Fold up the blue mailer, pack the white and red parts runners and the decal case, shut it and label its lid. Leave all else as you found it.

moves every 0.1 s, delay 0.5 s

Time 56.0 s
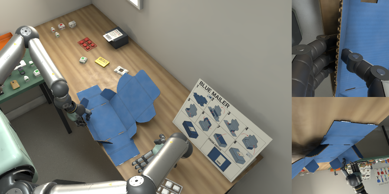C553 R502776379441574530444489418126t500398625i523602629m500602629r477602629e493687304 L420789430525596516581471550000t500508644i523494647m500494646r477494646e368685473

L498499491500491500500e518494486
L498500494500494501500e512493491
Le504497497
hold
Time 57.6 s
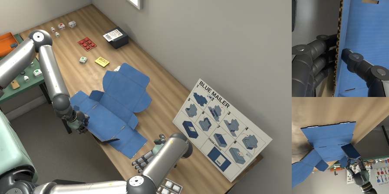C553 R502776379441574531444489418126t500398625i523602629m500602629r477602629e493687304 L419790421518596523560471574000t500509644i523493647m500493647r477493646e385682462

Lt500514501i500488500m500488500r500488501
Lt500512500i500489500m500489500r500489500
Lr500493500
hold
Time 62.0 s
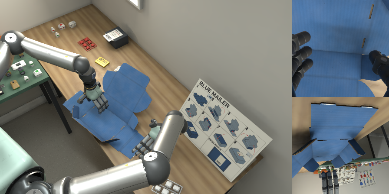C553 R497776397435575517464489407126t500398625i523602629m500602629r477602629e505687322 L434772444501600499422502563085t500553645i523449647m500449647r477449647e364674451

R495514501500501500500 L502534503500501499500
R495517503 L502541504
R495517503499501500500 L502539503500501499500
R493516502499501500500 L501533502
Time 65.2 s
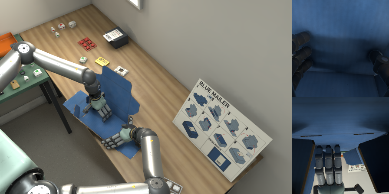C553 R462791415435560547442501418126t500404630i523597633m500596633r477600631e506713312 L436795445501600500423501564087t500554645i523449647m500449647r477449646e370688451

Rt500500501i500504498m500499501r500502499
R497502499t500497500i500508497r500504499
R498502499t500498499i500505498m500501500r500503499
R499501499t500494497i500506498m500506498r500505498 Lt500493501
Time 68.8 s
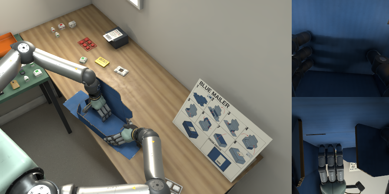C553 R463790415435560547442501419126t500420642i523565647m500579643r477583641e507712310 L435794446501600499424501564080t500549645i523451647m500451646r477451647e370688451

Rt500520508i500490502r500486506 L454487502486497485500t500500499i500501500m500500501r500501500
Rt500523508i500488502m500492503r500484506 L449489501484497483500t500490498i500506499m500506499r500506499
Rt500521507i500489502 L447490500483497482500t500497500i500501500m500502500r500501500
Rt500518507i500492502m500493503 L454495499485497484500t500490499i500505499m500505499r500505499
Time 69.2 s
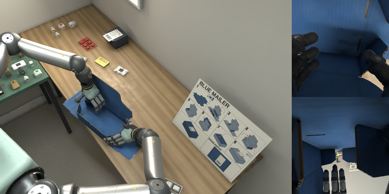C553 R463790414435560547442500419126t500420642i523566647m500578644r477582641e507712310 L429777448507600495423508564062t500542645i523461647m500462646r477461647e357679455

Rt500515506i500494502m500495502r500487506 L469502498489498488500t500502501i500499501m500499501r500499501
Rt500513505i500495501m500496502r500486506 L484515494491499491500m500499500
Rt500512505i500496501m500497501r500490505 L496531489492500492500e490517497
Rt500510504i500497501m500498501r500491504 L507533490494500493500t500502500i500499500m500499500r500499500
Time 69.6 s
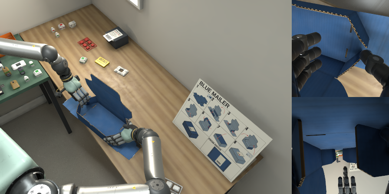C553 R463790414435560547442500419126t500421643i523564647m500577644r477582641e507712310 L410771448529592475426538555054t500537644i523465646m500465646r477465646e322682460

Rt500508503i500498500m500499500r500491504 L517520496
Rt500507503i500499500m500499500r500492504 L525508503499500499500
Rt500506503m500499500r500493503 L530502506
Rr500490504 L531501504
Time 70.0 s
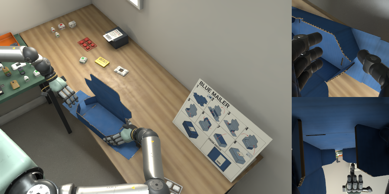C553 R462790414435560547442500419126t500421643i523564648m500577644r477582642e507712310 L399774446545581462433559545052t500536645i523465647m500465647r477465647e297692455

L531500497
L529499489
L524499483
Rt500508504m500498501r500489505 L507499492503505495500e504499502
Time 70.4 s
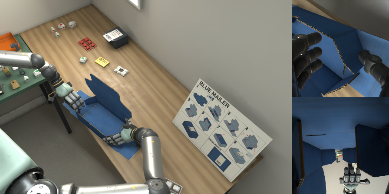C553 R462790414435560547442500419126t500421643i523564647m500578644r477583641e507712310 L407782446549576458436564543054t500537645i523465647m500465647r477464647e302696457

Rt500509504 L481498512508514488500e482495496
Rr500488505 L463497528511519484500t500498500
Rr500489505 L460498533511520483500
L473499532512521483500
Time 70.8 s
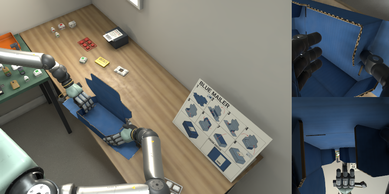C553 R463790414435560547442500419126t500420642i523564647m500578643r477582641e507712310 L419782444548577458436564543056t500539645i523465647m500465647r477464647e314697460

L490501534514521483500
L503502531513519485500
L509503527511517487500
Rt500507503m500499501r500490504 L516502515508512491500
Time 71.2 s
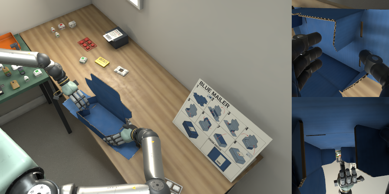C553 R463790414435560547441500419126t500420643i523564647m500578644r477582642e507712310 L411782450553573456459567562055t500537645i523465647m500465647r477464647e308696459

L525502501505505495500
Rr500491504 L525501491501500499500
Rr500492504 L516500489498497502500
Rr500493503 L508498488495492507500
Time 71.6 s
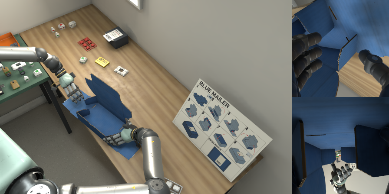C553 R463790414435560547442500419126t500420643i523564647m500578644r477583642e507712310 L408782464556568453496559580054t500537645i523465647m500465647r477464647e307696459

L505497483490484513500e500498500
Rt500506503i500500501r500493503 L508497478487479517500
Rm500499500 L515497477487479518500
Rr500491504 L521499476490483516500
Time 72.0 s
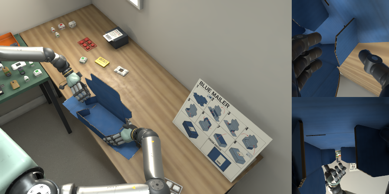C553 R463790414435560547442500419126t500420643i523564647m500578644r477583641e507712310 L417783465557567452505556583054t500537645i523465647m500465647r477464647e316697461

L527500477496489512500
Rt500507503i500499500m500498501r500489505 L513499488498493508500
Rt500509503i500498500m500497501r500488505 L483497507496493504500
Rt500510504i500497501m500497502r500487506 L459497521494493502500e469497496
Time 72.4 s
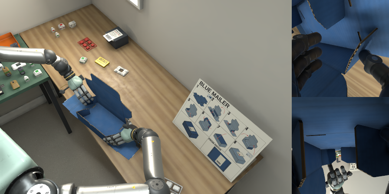C553 R463790414435560547442500419126t500420643i523564648m500578644r477583641e507712310 L420782457554571455474565571054t500537645i523465647m500465647r477464647e316697461

Rm500496502 L451498526494493502500
Rt500510505i500496501r500486506 L452498523495494502500
Rt500510504m500497501r500488505 L452500518495496500500
Rt500509504i500498500m500498501r500490504 L451501512495498498500
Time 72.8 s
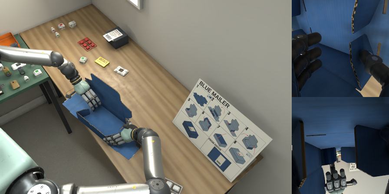C553 R463790414435560547442500419126t500420643i523564648m500578644r477583641e507712310 L427782451549576458452564561055t500537645i523464647m500465647r477464647e324697462

Rt500508503i500499500m500499500r500492503 L448503509496499497500
Rt500507503m500499500r500493503 L450504507496500496500
Rt500506503i500499500m500499500r500494503 L453504505497500496500
Rt500507503r500490504 L466503503498500497500
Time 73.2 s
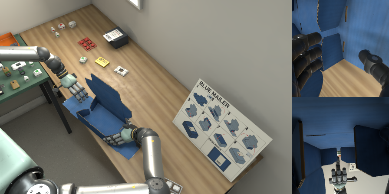C553 R463790414435560546442500419126t500420643i523564648m500577644r477582642e507712310 L407781461551574457445567550054t500537645i523464647m500465647r477464647e308696459

Rt500508504i500498501m500498501r500488505 L485501501
L497500500
Rr500489505
hold
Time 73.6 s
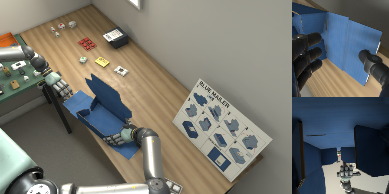C553 R463790414435560547442500419126t500420642i523564647m500578644r477583641e507712310 L385783466556568453448573544054t500537645i523464647m500465647r477464647e293698454

hold
hold
Rr500490504 L501499498
hold
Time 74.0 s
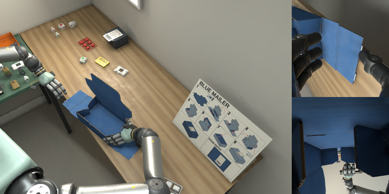C553 R463790414435560546442500419126t500420643i523564648m500578644r477583641e507712310 L379783466557567452449574543054t500537645i523464647m500465647r477464647e287699451

Rr500491504
Rr500490504
Rr500489505
L500502500
L500514500500501501500e510500506
L501526500
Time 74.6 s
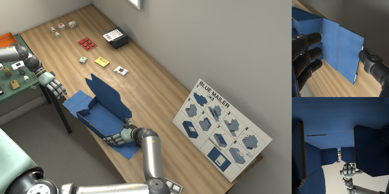C553 R463790414435560547442500419126t500420643i523564648m500578644r477583641e507712310 L379783466557567452449574543054t500537645i523464647m500465647r477464647e287699451

Rr500490504 L502530500500501500500
Rr500491504 L504527497
L510515492500500500500
L516505486
L515497485
L513493488
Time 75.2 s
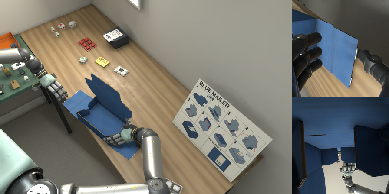C553 R463790414435560547442500419126t500420643i523564648m500578644r477583642e507712310 L379789466556567452449574544054t500537645i523464647m500465647r477464647e290700453

Rr500490505 L509484493502500501500
L506475495502500502500
L506469496502500503500t500496500i500502500m500502500r500502500
Rt500507503i500499500r500492503 L509465495t500490498i500505499m500505499r500505499e499485500
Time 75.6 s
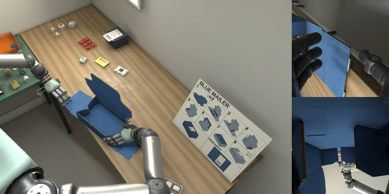C553 R463790414435560547442500419126t500420643i523564648m500578644r477583641e507712310 L383797463556567451449574544054t500537645i523464647m500465647r477464647e294703454

Rm500499501r500493503 L512464493501500501500t500481496i500510498m500510498r500510498
Rt500506503r500494503 L514465491t500480495i500510498m500510498r500511498
Rt500507503r500490504 L517468489i500508499
Rm500498501r500490504 L519473487t500507502i500498501m500498501r500498501
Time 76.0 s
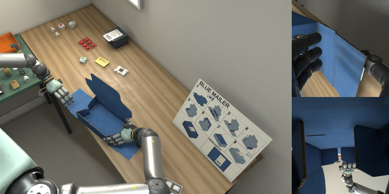C553 R463790414435560547442500419126t500420643i523564648m500578644r477583642e507712310 L387791460555569452448573545055t500537645i523464647m500465647r477464647e293701454

Rt500506503i500501500r500493503 L521477484t500513504i500496502m500496502
Rm500499500r500494503 L525479481t500514505i500497502m500497502r500497502
Rt500507503i500499500m500498500r500491504 L528485479500501500500t500509503i500500501m500500501
Rt500507503m500499500 L530491478t500503501e521494509
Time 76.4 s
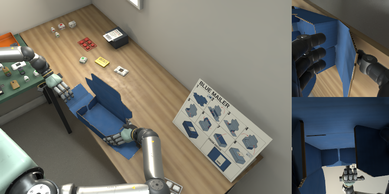C553 R463790414435560547442500419126t500420643i523564648m500578644r477584641e507712310 L392776457554571454446571546034t500525643i523472645m500473645r477472645e291696453

L531496477t500496499r500501500
Rt500508503i500497501m500497501r500488505 L532502476500500500500t500491497i500503499m500502499r500503499
Rt500509504i500496501m500496502r500487505 L530510478m500502499
Rr500487506 L527516480t500492498i500503499m500502499
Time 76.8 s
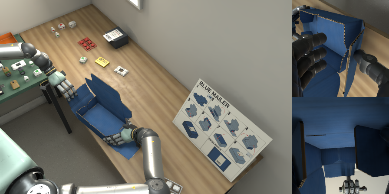C553 R463790414435560547442500419126t500420643i523564647m500578644r477583641e507712310 L401766451553571454446571546041t500531645i523471647m500471646r477471646e294693454

Rt500511505m500496502r500487506 L520516487t500494499i500502500m500502500r500502500
L509512495t500494500i500503500m500503500r500502500
Rt500510504m500497501r500490504 L491499511498500498500t500495500i500503500m500504500r500503500
Rt500509504i500498501m500498501r500491504 L475486526497500496500t500496500i500503500r500503500e476497493
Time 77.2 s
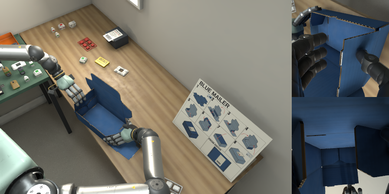C553 R463790414435560547442500419126t500420643i523564647m500578644r477583641e507712310 L415764441553571453446570547041t500532645i523473647m500472647r477472647e304692458

Rt500508503m500499500r500493503 L467481533497499495500t500501500i500501500m500501500r500501500e470493490
Rt500507503i500499500 L467482534496500495500t500504501i500498500m500499500r500499500e473496492
Rm500499500 L469490534496500496500t500510502i500493501m500494501r500494501
Rt500508504i500498501m500498501r500489505 L470498536497500497500t500506502i500497501m500497501r500498501
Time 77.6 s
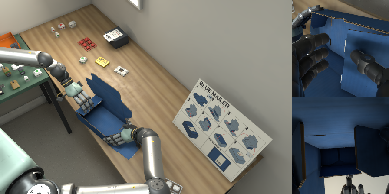C553 R463790414435560547442500419126t500420642i523564647m500577644r477583642e507712310 L423770436552571453446570547031t500524643i523476646m500475646r477475646e312695460

L470504537497500497500t500507501i500495500m500495500r500495500
Rr500488505 L470507538497500497500t500503500i500499500m500498500r500499500
Rr500490504 L471511536498500497500t500505500i500496500m500495500r500495500
Rr500491504 L472515532498500498500t500505500i500496500r500495500
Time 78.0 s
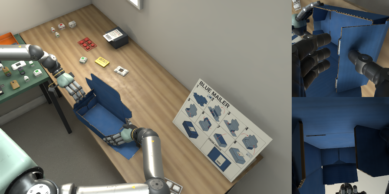C553 R463790414435560546442500419126t500420642i523564647m500578644r477583641e507712310 L411763449557565450451576543026t500521643i523478646m500477646r477477646e300693457

L474524526499500499500i500496500m500496500r500496500
Rr500490505 L478532520
L487538510
L495538503
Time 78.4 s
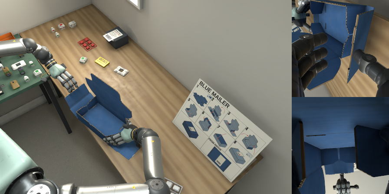C553 R463790414435560546442500419126t500420643i523564648m500578644r477583642e507712310 L398764465560560447455580539038t500529645i523473647m500473646r477473647e296695455

Rt500507503i500499500m500499501r500492503 L500523499
Rr500493503 L500508499
Rt500506503r500494503
Ri500499500m500499500 L500499499
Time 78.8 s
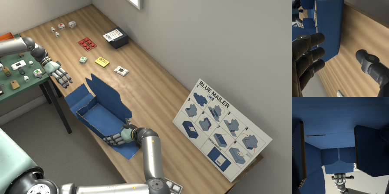C553 R463790414435560546442500419126t500420643i523564648m500578644r477583641e507712310 L387774478562557446457582537046t500533645i523469647m500469646r477469647e299697456

Ri500500501r500495502 L503499497500500500500t500502500i500498500m500499500r500498500e503497501
Rt500505502i500501500m500500499 L516496487498500498500
Rm500501500r500496502 L529493475496500496500m500498500
Rm500499501r500491504 L535492470495500494500t500502500i500498500m500498500r500498500
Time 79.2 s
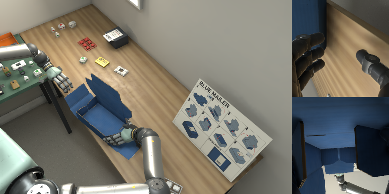C553 R463790414435560546442500419126t500420643i523564647m500578644r477583641e507712310 L386785478562557446456582537047t500533645i523468647m500468646r477468647e302702457

Rt500508504i500497501m500497502r500489505 L535490470495500493500
Rt500511505i500495501m500495502r500486506 L535489469
L534489469t500500501i500501500r500501500
Rt500510504i500496501m500497501r500491504 L533492471502500502500t500499500m500501500e511497504
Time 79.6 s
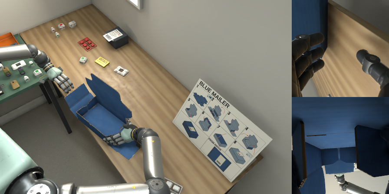C553 R463790414435560547442500419126t500420643i523565648m500579644r477584641e507712310 L389785476562556445457583536048t500534645i523467647m500468646r477467647e302702457

Rt500508504i500497501m500499501r500492504 L528498475506500506500r500502500e514494505
Rt500508503i500498500m500499500 L522501479510500509500t500497499i500501500e515492506
Rt500507503 L515502483512499510500t500491499i500504500m500504500r500504500
Ri500499500m500499500r500493503 L509502487515499511500t500485497i500508499m500508499r500507499
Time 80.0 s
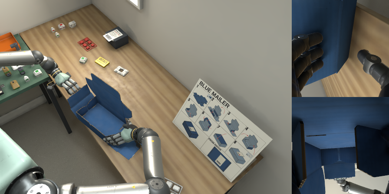C553 R463790414435560546442500419126t500420643i523564647m500578644r477583641e507712310 L404781463566548442464588531051t500535645i523466647m500466646r477466647e302707457

Rt500506502r500494502 L504503490518499512500t500484497i500509499m500509499r500508499
Rt500506503r500494503 L502503490519499512500t500492498i500505499m500504499r500504499
Rt500507503i500498501r500489505 L502503490519499512500t500494499i500505499m500502500
Rt500509504i500495501m500496502r500486506 L502504490518498511500t500497500i500503500m500499501r500499501
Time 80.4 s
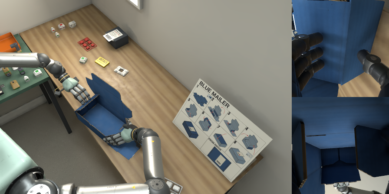C553 R463790414435560547442500419126t500420643i523564647m500578644r477583641e507712310 L416780452562557446457582538050t500535645i523467647m500467646r477468646e307704459

Rt500510504m500495502r500485506 L502506491519497511500t500500501i500501501m500498501r500498501e528485504
Rt500509504 L501507491519497512500t500502501i500500501m500498501r500497501
Rr500488505 L500509492519497512500i500499501m500500501r500500501
Rm500497502 L499512494519496512500t500495499i500503500m500503500r500502500
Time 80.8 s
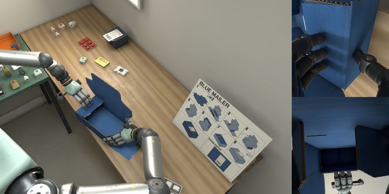C553 R463790414435560546442499419126t500421643i523565647m500579643r477584641e507712310 L418781449551578465444562555035t500527644i523470646m500474646r477475646e311698460

L498513496518495512500
Rt500509504r500489505 L498514498517494512500t500494499r500503499
Rt500507503i500497501m500498501r500492504 L498513499514495511500t500495499i500504499
Rt500502501i500499500m500499500r500497501 L498511500510496509500t500495499i500504499m500502499r500503499
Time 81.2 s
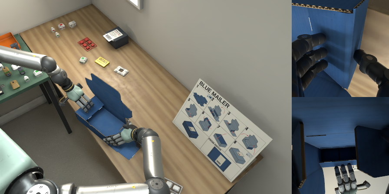C553 R463790414434560546442500418126t500420643i523564647m500578644r477583641e507712310 L418783447538592491434535566038t500529645i523471646m500473646r477473646e321692461

Rt500499500i500499500m500500499r500499500 L497509501507497507500t500495499i500504499m500503499e531499493
Ri500501500r500500499 L496505502504498504500t500495499i500504500r500503500e518497495
Ri500500501r500499500 L496502503t500495499i500504500m500503500r500503500e506499498
Rt500502500m500500501r500499500 L497501502t500494499i500505500m500504500r500503500e498503501
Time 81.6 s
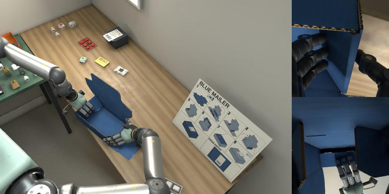C553 R463790414434560546442499418126t500420643i523564647m500578644r477583641e507712310 L418788446522596518426505567034t500527644i523471646m500475646r477475646e341689461

R499502497500500498500t500501500i500501500m500501500r500500501 L497501502t500494499r500504500e498502501
R506498491498502495500t500498497i500505500m500505497r500504497 L497500503t500493498i500505499m500505499r500504499
R513493484495505492500t500500499i500506500m500503498r500502499 L497500502t500493498i500505499m500505499r500505499
R517487481494505490500t500497498i500510499m500505497r500504497e504479486 L497499501498501497500t500493498i500506499m500506499r500505499
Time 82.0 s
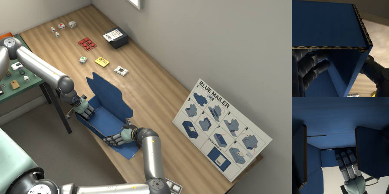C553 R463790414434560546442499419126t500417641i523565646m500579643r477585640e507712310 L417791446512595529423490563028t500523643i523475645m500477646r477478645e353688458

R515487483494504491500t500502501i500511496m500498501r500498501 L497498500495503494500t500493498m500506499r500505499
R509491489495503492500t500502502i500508497m500497502r500494504 L497498501494504492500t500492498i500505499m500506499r500505499
R504495494495502493500t500504503i500503498m500495503r500492505 L497498501494503492500t500492497i500505499m500506498r500506499
R501497498495501495500t500504503i500498501m500495503r500491506 L498498501494503492500t500491497i500506499m500507498r500506499
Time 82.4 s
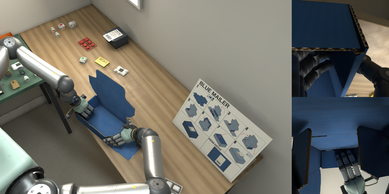C553 R464790413437563545441499419126t500417641i523567647m500581643r477587639e507711309 L416792448512595529423490563020t500518643i523478646m500479646r477481646e352688458

R499498500496500495500t500505503i500495502m500495503r500495503 L498499500493503492500t500492497i500506499m500508498r500507498
R498499501496500495500t500505503i500495503m500495503r500494504 L497499500493503492500t500492497i500506499r500508498
R498499501496500495500t500504502i500495502m500495502r500495503 L497498501494503492500t500491497i500506498m500508498r500508497
R497499500496500496500t500504502i500496501m500495502r500492503 L497498501494504492500t500491497i500506498m500508497r500509497
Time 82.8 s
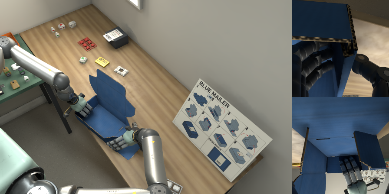C553 R470786406449574544435500424126t500417640i523579644m500582642r477587638e508703303 L415791448519595523425499566013t500514642i523482645m500483646r477484645e343689460

R498498500496500496500t500505501i500495500m500495501r500494502 L498499500495503494500t500490497i500507498m500509497r500509497
R498499500496500495500t500507501i500495500m500495501r500493501 L500501499500500501500r500510497
R498499501497500496500t500508500i500495500m500495500r500494500 L502502498506496508500t500490496i500509497m500510496r500511496
Rm500496500r500495500 L503502498510495511500t500488495i500510497m500512496r500512495
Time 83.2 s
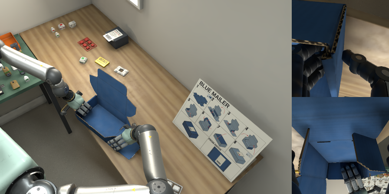C553 R471786406455580539435500424126t500421643i523576646m500577645r477579643e508701306 L415791448531594513428514568006t500510641i523485645m500486645r477487645e329692462

R501499499500500499500m500497500r500497500 L503502498510495511500t500487494r500512495e548488498
Rt500502501i500498500r500498501 L501501498506497507500t500485493m500512496r500512495
Rt500511503i500493501m500494501r500493501 Lt500483492i500509497r500512496
R498499500t500521504i500488502m500489502r500488502
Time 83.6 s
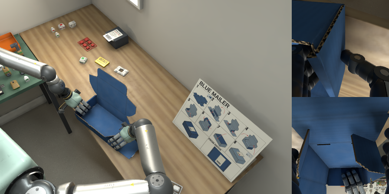C553 R470786406461585534435500424126t500427645i523570647m500571647r477572646e508698310 L414791448536593507431522569004t500508641i523486645m500487646r477487646e322694461

Lt500481490i500510496m500513495r500513495
Rt500493497i500505499m500504499r500505499
Rt500484495r500510498 Lt500480489i500512495m500514494r500515494
R499500499t500480494
